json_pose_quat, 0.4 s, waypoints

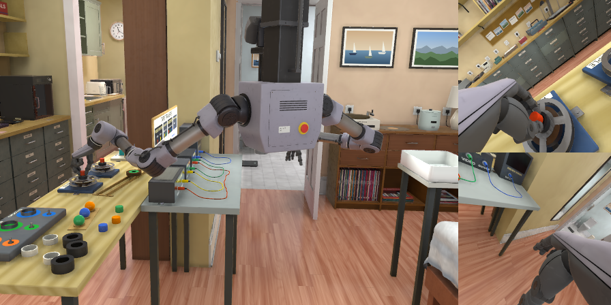R 417 -394 52, 0 0 -100, 100 0 0, 96, tips 15 -12 123, 26 105 124, 5 106 125, -16 106 122, -40 102 103. L 524 683 80, 3 3 -100, -49 -87 -4, 11, tips 14 -34 124, 22 -60 125, 5 -60 125, -12 -43 55, -28 -40 51. Base. Camera -1268 873 555, 87 -45 -22, -45 -89 2
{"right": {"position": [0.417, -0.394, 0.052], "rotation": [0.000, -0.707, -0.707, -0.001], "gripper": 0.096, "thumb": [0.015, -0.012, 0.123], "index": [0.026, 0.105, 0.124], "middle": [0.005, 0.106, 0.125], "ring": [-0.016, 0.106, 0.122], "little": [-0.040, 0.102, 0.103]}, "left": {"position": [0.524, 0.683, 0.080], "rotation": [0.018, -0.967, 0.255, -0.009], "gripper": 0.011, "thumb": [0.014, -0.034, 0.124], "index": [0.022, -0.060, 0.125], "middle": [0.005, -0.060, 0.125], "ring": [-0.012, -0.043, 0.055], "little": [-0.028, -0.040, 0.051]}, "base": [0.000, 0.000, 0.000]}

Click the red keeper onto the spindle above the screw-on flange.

{"right": {"position": [0.415, -0.396, 0.052], "rotation": [0.000, -0.707, -0.707, 0.000]}, "left": {"position": [0.524, 0.683, 0.082], "rotation": [0.011, -0.967, 0.254, -0.005], "gripper": 0.000, "thumb": [0.020, -0.072, 0.103], "index": [0.020, -0.040, 0.116], "middle": [0.005, -0.039, 0.113]}}
